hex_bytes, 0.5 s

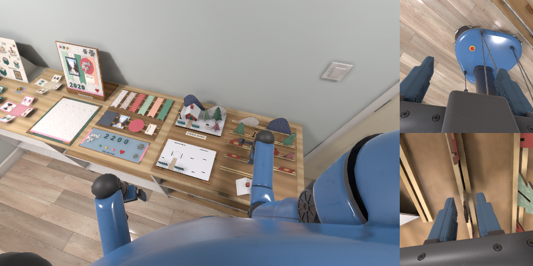R 281 843 372, 0 100 0, 29 0 96, 30. L -285 743 141, 1 100 0, 98 -1 22, 94. Base. Camera 898, 0 84 54, 100 0 0

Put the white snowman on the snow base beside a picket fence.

800804800800800800F71800800800800800800000800800800
